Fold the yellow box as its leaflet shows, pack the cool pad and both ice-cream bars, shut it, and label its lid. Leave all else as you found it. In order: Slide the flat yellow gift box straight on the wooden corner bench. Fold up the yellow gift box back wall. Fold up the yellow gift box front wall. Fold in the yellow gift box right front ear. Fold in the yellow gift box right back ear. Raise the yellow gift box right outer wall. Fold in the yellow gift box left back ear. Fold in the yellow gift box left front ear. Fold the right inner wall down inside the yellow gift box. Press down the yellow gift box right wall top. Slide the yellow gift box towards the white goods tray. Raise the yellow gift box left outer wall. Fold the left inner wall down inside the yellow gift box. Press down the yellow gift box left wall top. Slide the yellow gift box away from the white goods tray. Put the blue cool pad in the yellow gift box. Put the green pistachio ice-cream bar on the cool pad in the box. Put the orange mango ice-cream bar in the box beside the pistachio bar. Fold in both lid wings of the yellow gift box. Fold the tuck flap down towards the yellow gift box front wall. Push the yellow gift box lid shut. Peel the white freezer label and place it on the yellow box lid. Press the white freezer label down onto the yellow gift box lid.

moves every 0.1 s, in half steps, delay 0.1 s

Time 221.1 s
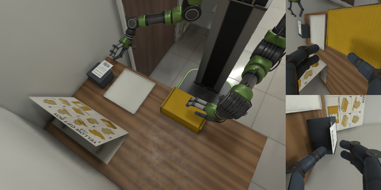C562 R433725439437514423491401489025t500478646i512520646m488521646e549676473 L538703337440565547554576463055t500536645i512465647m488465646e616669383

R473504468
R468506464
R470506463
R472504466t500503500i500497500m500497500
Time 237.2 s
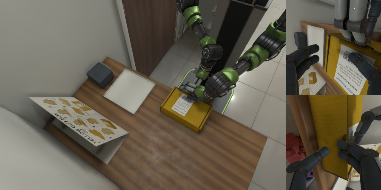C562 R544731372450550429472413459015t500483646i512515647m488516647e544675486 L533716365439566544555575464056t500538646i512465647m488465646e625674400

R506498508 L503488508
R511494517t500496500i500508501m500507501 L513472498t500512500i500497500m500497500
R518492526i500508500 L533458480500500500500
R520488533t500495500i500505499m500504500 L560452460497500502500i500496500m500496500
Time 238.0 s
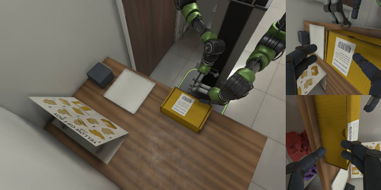C562 R547727379450550429472413459031t500475646i512523647m488523647e541674492 L550705353438565543553576463070t500547646i512460647m488460646e630675400

R494470531 L606462418494498502500
R494470531t500495500i500505500m500505500 L601464424494500502500t500499500
R494470531t500497500 L589468432494500502500m500498500
R494468531t500494500i500507500m500507500 L567474452
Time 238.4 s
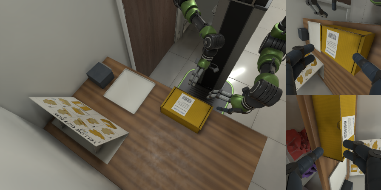C562 R546722384450550429472413459040t500470646i512528647m488528647e539673497 L566699340436566541552575460074t500547646i512455647m488455646e632675397

R494468531i500505500m500505500 L539486471
R495470528
R492476524
R495482518 L501498502
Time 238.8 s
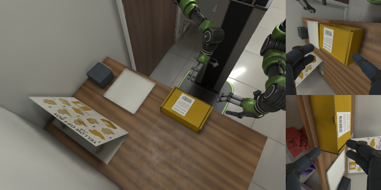C562 R545718388450550429472413459049t500466646i512533647m488533647e537671501 L571698336436566540552575460074t500546646i512455647m488455646e632675395

R498490511
hold
hold
hold
hold
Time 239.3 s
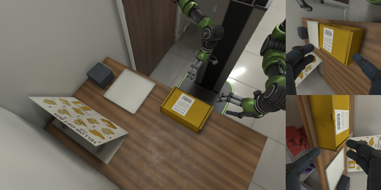C562 R544716389450550429472413459049t500466646i512533647m488533647e537671503 L571698336436566540552575460074t500546646i512455647m488455646e632675395

hold
R501498504 L499500503
R502498506
hold
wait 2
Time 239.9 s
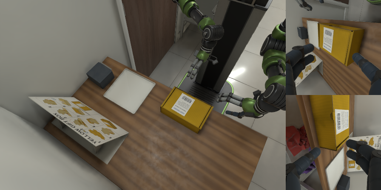C562 R544716390450550429472413459049t500466646i512533647m488533647e536671503 L571698336436566540552575460074t500546646i512455647m488455646e632675395

hold
hold
hold
hold
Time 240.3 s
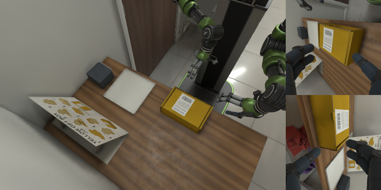C562 R544716390450550429472413459049t500466646i512533647m488533647e536671503 L571698336436566540552575460074t500546646i512455647m488455646e632675395

hold
hold
hold
hold
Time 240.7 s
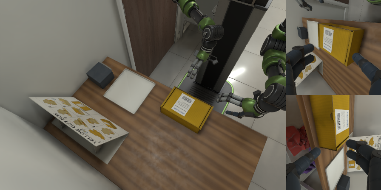C562 R544716390450550429472413459049t500466646i512533647m488533647e536671503 L571698336436566540552575460074t500546646i512455647m488455646e632675395

done
